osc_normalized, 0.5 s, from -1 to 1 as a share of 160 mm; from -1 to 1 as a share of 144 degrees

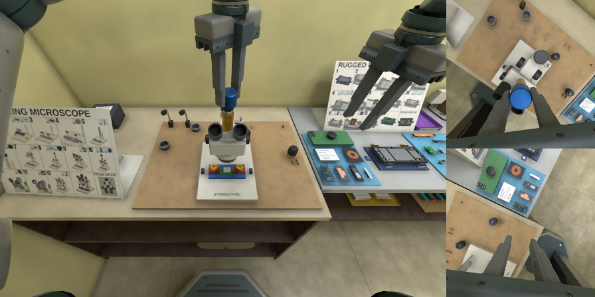R 467 -324 300, 0 0 -100, -95 -30 0, 39. L 514 -13 329, 0 0 -100, 71 -71 0, 43. Base. Head 0 48. Camera 134 -2 561, 67 0 -74, 0 -100 0

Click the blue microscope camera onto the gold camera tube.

[0.000, 0.000, 0.000, 0.000, 0.000, 0.000, 0.40, -0.007, 0.005, -0.051, 0.000, 0.000, 0.000, 0.52, 0.000, 0.000, 0.000, 0.000, 0.000]
